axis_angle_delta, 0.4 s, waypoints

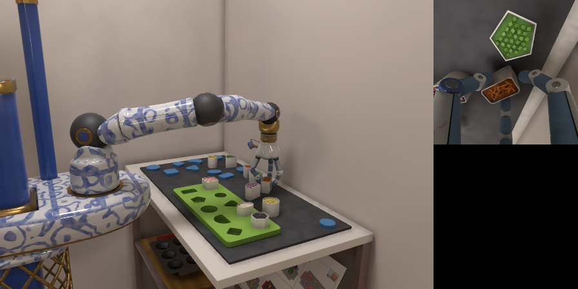R 666 -17 50, 1 0 -100, 96 -28 1, 47, tips 0 -32 146, 27 16 147, -27 16 146. Base. Camera -84 -1091 542, 43 86 -27, 89 -45 0

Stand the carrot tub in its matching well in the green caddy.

position: -0.1 0.0 -0.2; gripper: 3.2; thumb: 0.0 0.7 0.0; index: -0.8 -0.5 0.0; middle: 0.7 -0.4 0.0
